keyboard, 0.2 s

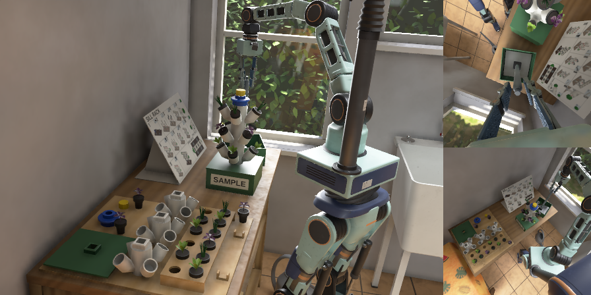R 132 432 1912, 0 100 1, -89 0 -46, 34. Base. Camera 790, 2 36 93, 100 -5 0

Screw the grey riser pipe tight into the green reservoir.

> a2 w1 x20
